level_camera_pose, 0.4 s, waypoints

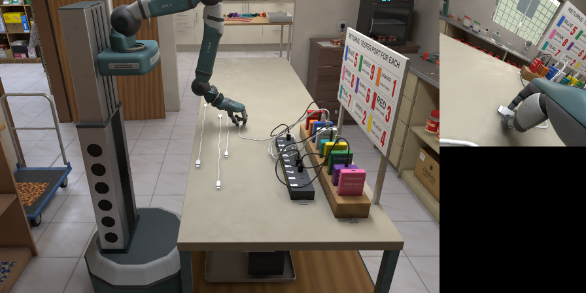R 80 622 1442, 27 94 19, 92 -19 -35, 6, tips 16 32 124, 15 62 126, 6 44 74. Base. Camera 639, -1 45 89, 100 1 0
R520655611527594519592481465006t500500500i500500500m500500500 B500500500

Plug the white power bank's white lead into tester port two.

R520656610524595519592483465006t498499500i499499500
